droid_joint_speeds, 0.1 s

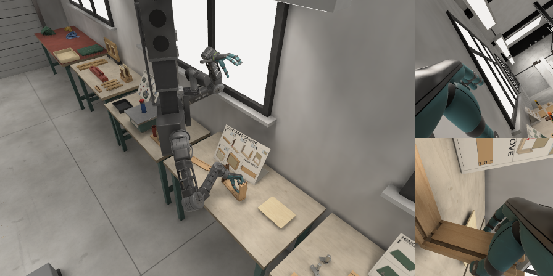R joints 5 59 -51 131 -29 -85 25, 416 -329 929, 32 -80 -52, 93 37 0, 34, tips 15 14 124, 15 82 125, 6 45 63, -10 43 56. L joints 100 13 -25 104 63 -77 34, 385 -40 1660, 44 -69 -58, -36 45 -82, 96, tips 15 12 123, 21 -106 124, 4 -106 125, -13 -107 122. Torso joints 424. Base. Camera 46 -1417 2326, 10 76 -64, 99 -15 -2

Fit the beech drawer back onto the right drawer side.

[-0.02, -0.03, -0.02, -0.06, -0.05, 0.03, 0.03, 0.81, 0.000, 0.000, 0.000, 0.000, 0.000, 0.000, 0.000, 0.000, 0.000, 0.000, 0.000, 0.000, 0.00, 0.00, 0.00, 0.00, 0.00, 0.00, 0.00, 0.00, 0.000, 0.000, 0.000, 0.000, 0.000, 0.000, 0.000, 0.000, 0.000, 0.000, 0.000, 0.000, 0.000, 0.000, 0.000, 0.00]
